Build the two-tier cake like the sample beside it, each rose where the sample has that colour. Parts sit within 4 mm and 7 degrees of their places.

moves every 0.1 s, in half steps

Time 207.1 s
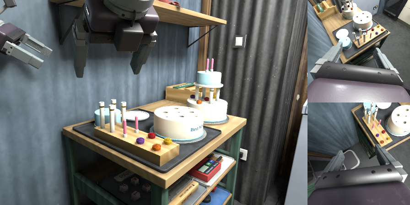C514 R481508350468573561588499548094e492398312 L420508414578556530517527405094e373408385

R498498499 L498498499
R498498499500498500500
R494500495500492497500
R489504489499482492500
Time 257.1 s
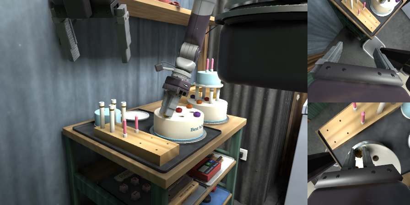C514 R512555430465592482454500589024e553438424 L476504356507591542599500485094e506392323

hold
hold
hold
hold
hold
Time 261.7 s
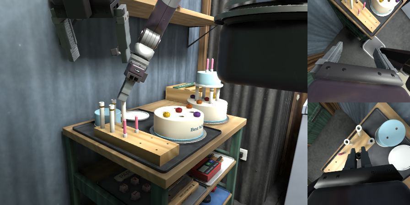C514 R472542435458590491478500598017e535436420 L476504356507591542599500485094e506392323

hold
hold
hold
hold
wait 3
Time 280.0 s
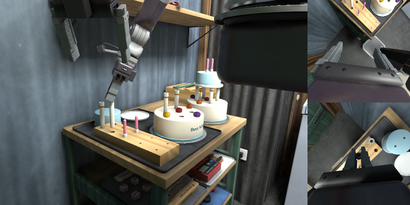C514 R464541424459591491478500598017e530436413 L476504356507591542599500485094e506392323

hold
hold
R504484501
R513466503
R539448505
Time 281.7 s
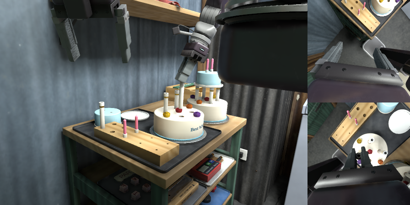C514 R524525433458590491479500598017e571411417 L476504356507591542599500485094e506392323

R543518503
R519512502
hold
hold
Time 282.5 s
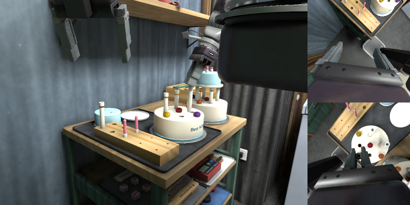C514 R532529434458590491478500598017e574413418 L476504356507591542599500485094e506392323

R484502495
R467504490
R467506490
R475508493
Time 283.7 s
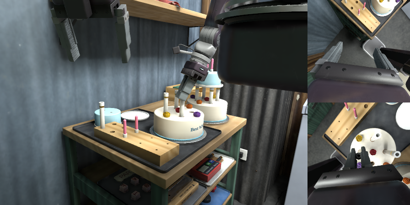C514 R525542432458590490478500598017e567425420 L476504356507591542599500485094e506392323

R501520498
R502512497
hold
hold
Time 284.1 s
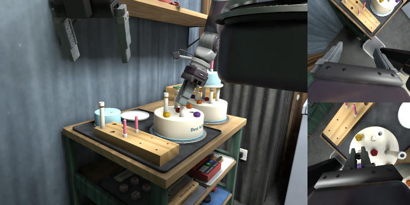C514 R525545432458590491478500598017e566428420 L476504356507591542599500485094e506392323

hold
R502498501500500500523
hold
hold
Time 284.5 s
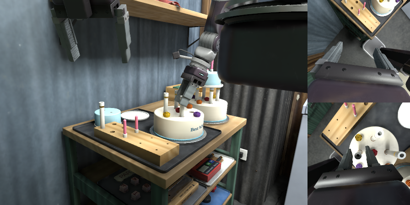C514 R525545432458590491478500598040e566428420 L476504356507591542599500485094e506392323

hold
R502492497
R504478498
R506462499
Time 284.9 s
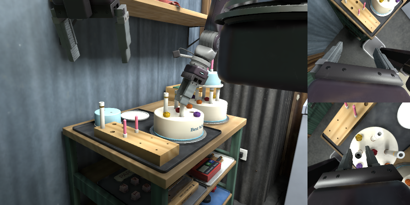C514 R525543432458590491479500598040e567426419 L476504356507591542599500485094e506392323

R507450501
R497450500
R480460500
R454476500
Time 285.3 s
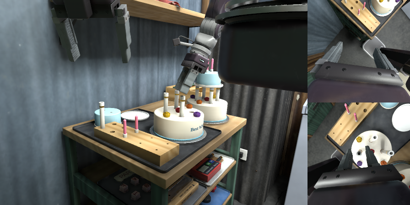C514 R524533432458590491479500598040e568418418 L476504356506591542599500485094e506392323

R426488501
R408498501
R402506502
R402510502
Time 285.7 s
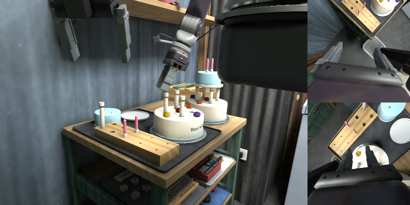C514 R505533433459591491479500598040e556420418 L476504356506591542599500485094e506392323

R402512502
R404512503
R404512503
R404514503
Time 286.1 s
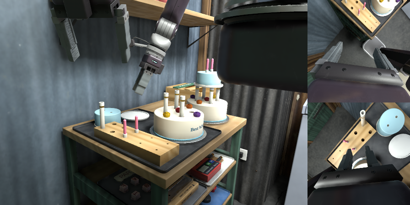C514 R484536433459591491478500598040e542426419 L476504356506591542599500485094e506392323

R402516502
R404516503
R408514504
R424512504
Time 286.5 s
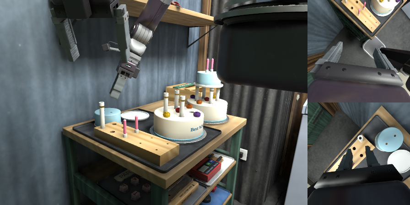C514 R463540433459591491478500598040e531437418 L476504356506591542599500485094e506392323

R448508502
R473504502
hold
hold
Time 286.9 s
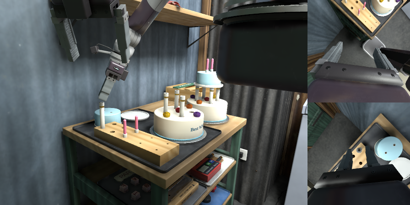C514 R456542434458590491479500598040e528444418 L476504356507591542599500485094e506392323

R502496501
hold
hold
hold
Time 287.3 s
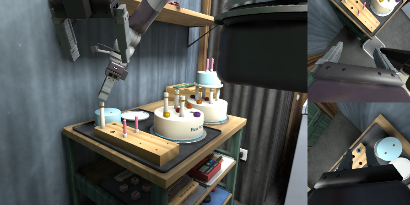C514 R455541434458590491479500598040e528444418 L476504356507591542599500485094e506392323

R494518498
R488536496
R490546497
R496542499500500500494
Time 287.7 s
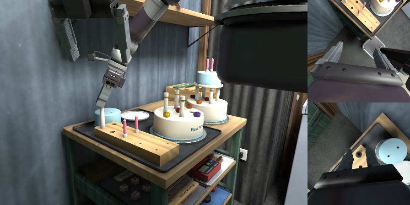C514 R453549433458590491479500598037e526451418 L476504356507591542599500485094e506392323

R501530498
R503514500499500502494
hold
R503498500502500501497
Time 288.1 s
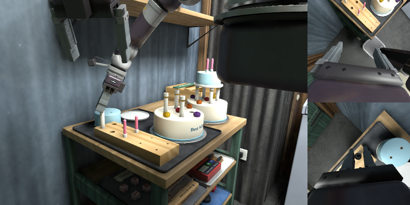C514 R453552433458590490478500598025e526455418 L476504356507591542599500485094e506392323

hold
R503498500500500500494
hold
R504498501500500500494
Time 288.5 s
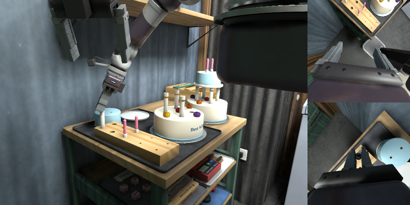C514 R453552433458590491478500598017e526455418 L476504356507591542599500485094e506392323

hold
R503496500
R503490500
R503482500500500500494
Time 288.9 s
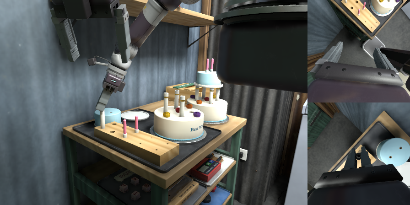C514 R453551433458590491478500598017e526454418 L476504356507591542599500485094e506392323

R503470500
R503460500
R503456500
R503460500
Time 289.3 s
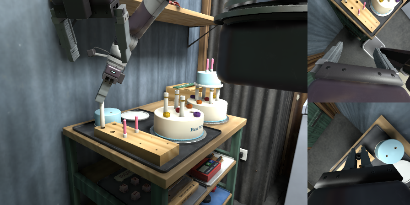C514 R453543433458590491478500598017e527448417 L476504356507591542599500485094e506392323

R503474500
R503488500
hold
hold
R508482499
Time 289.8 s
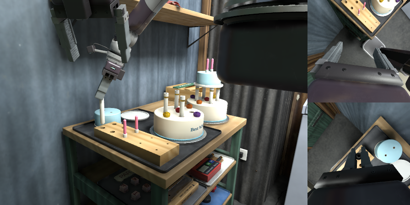C514 R453541433458590491478500598017e527446417 L476504356507591542599500485094e506392323

R518466499
R546450496
R575444492
R596446491
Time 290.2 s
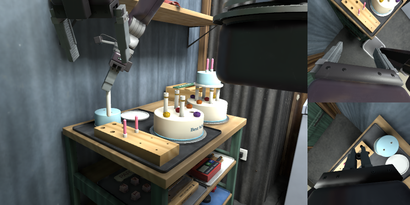C514 R461532432457590491479499598017e532432417 L476504356507591542599500485094e506392323

R606454491
R609462491498500499500
R610468492
R610468499
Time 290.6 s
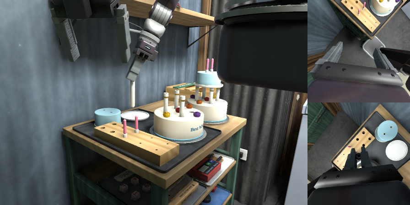C514 R484524431457590491479499598017e545416416 L476504356507591542599500485094e506392323

R609468504
R609468509
R609468516
R607468522
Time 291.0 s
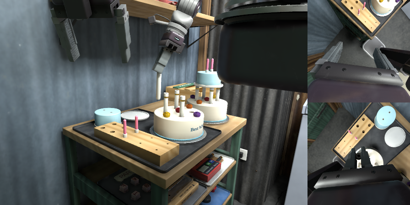C514 R506517434457590491479499598017e561407416 L476504356507591542599500485094e506392323

R605468528
R604472536
R602480539500500500500
R597500538
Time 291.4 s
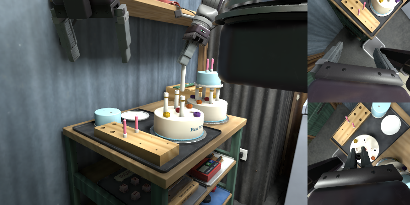C514 R525511440457590491479500598017e576400417 L476504356507591542599500485094e506392323

R591526536
R570560527
R544580519
R521572509
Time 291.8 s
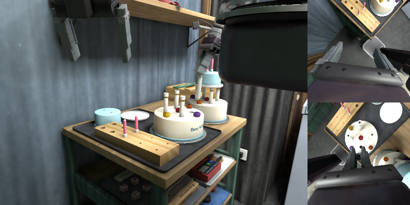C514 R542519446457590490478500598017e580407426 L476504356506591542599500485094e506392323

R509548502
R504524498
hold
hold
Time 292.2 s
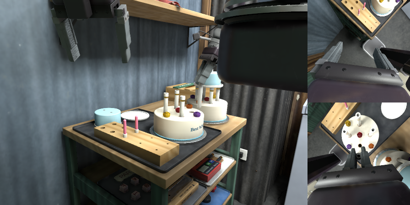C514 R544529447458590491479500598017e580412429 L476504356507591542599500485094e506392323

hold
hold
hold
hold
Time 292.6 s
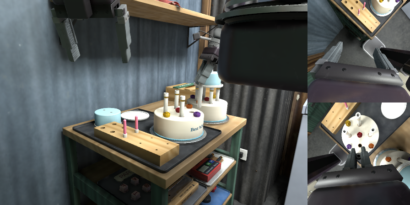C514 R544529447458590491479500598017e579412429 L476504356507591542599500485094e506392323

R500498497
R498498499
hold
hold
hold
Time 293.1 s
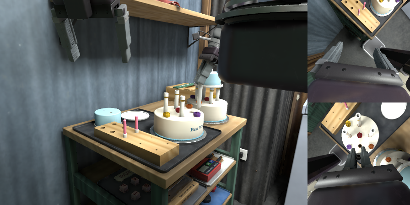C514 R543528447458590491479500598017e579413429 L476504356507591542599500485094e506392323

R484502495
R466504491
R466506491
R477508494
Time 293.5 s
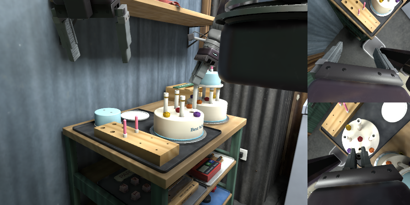C514 R538530446458590491478500598017e576414428 L476504356506591542599500485094e506392323

R490512497
R498516499
R503520500
R503526500
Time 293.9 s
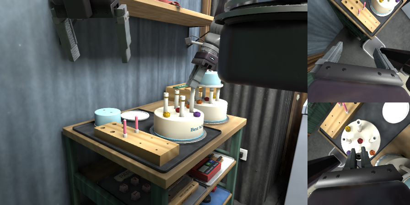C514 R536533446458590491478500598017e574417429 L476504356506591542599500485094e506392323

R502534497
R501540498
R501538498
R503530500
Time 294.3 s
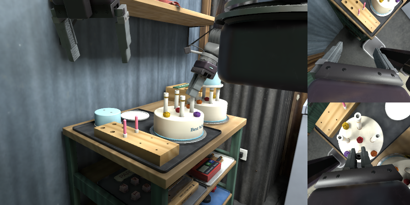C514 R536542446458590491478500598017e572424432 L476504356507591542599500485094e506392323

R503520500
R501512498
hold
hold
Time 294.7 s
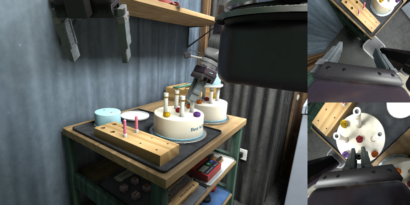C514 R536545446458590491478500598017e572427433 L476504356506591542599500485094e506392323

hold
R503498500500500500523
hold
hold
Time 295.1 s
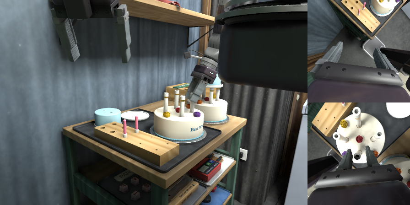C514 R536545446458590491479500598040e572427433 L476504356507591542599500485094e506392323

hold
R502490497
R504478498
R506462499
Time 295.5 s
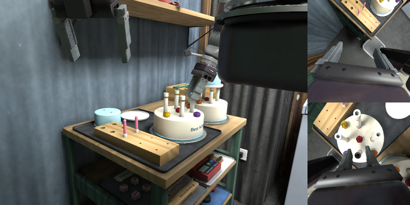C514 R537542446458590491479500598040e572425432 L476504356507591542599500485094e506392323

R506450499
R499444502
R487446507
R464462520500498500496
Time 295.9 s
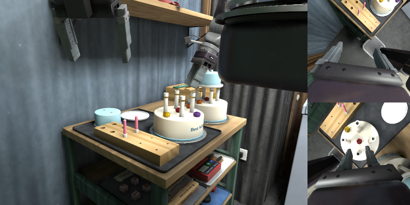C514 R535531448458590491479499598040e574416429 L476504356506591542599500485094e506392323

R435488535498496499500
R416512546498496499496
R412526548
R413534549502498501500
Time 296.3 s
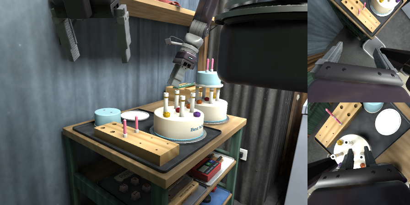C514 R517534457459591489476501597033e564420434 L476504356506591542599500485094e506392323

R415540548
R417544544502498501495
R418548543
R421556543
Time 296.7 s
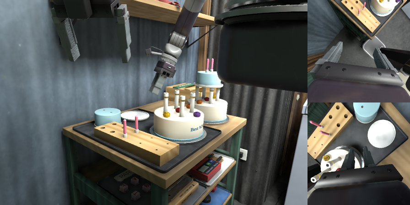C514 R499544467459591489475501597028e552435440 L476504356506591542599500485094e506392323

R427564542502498501500
R436572536
R449580529
R466574517503500502497
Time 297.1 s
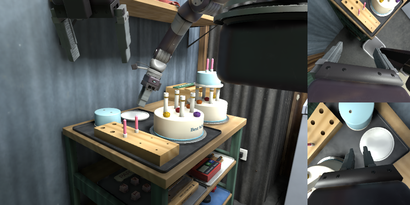C514 R486561474460591488473501596028e545458444 L476504356506591542599500485094e506392323

R485556509
R498532503
R501512498
R501502498
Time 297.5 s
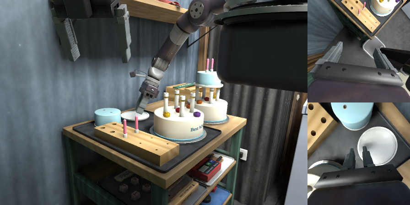C514 R485566474459591489473500596025e544467444 L476504356506591542599500485094e506392323

hold
hold
hold
R497504498500504500500
R489512494500510500500
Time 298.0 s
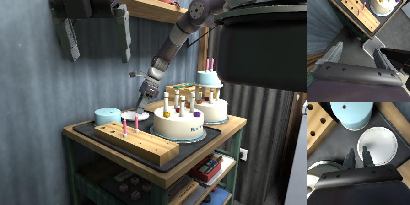C514 R484567474459591490475500597025e544468443 L476504356507591542599500485094e506392323

R483518492500514500500
R483520492500514500500
R491520495
R497518498500504500493
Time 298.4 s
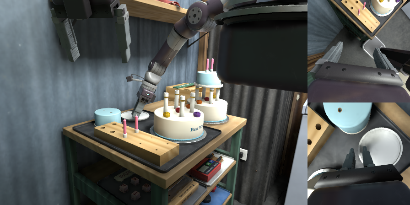C514 R481572473459591493483500598025e542473441 L476504356507591542599500485094e506392323

R501510498
R503504500
R503500500
hold
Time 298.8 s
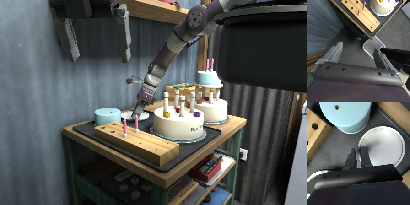C514 R481574473459591493484500599018e542475441 L476504356507591542599500485094e506392323

hold
R501498498500500500492
hold
hold
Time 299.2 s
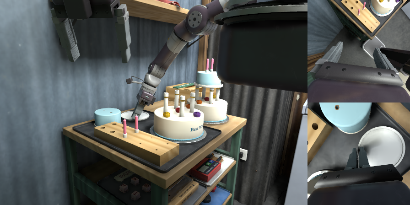C514 R481574473459591493484500599010e542475441 L476504356507591542599500485094e506392323

R501498498502500501496
hold
R503498500500500500497
hold
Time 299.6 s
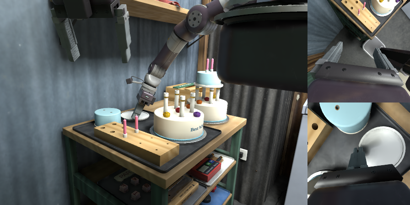C514 R481574473458591493484500599003e542475441 L476504356507591542599500485094e506392323

hold
hold
R501490498
R501482498
R501468498
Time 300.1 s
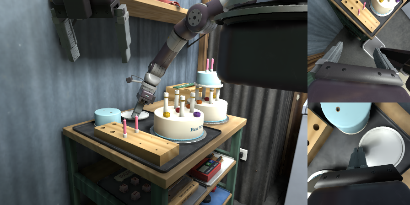C514 R481572473458591493484500599003e542473441 L476504356507591542599500485094e506392323

R502462497
R504464498
R504476498
R503486500
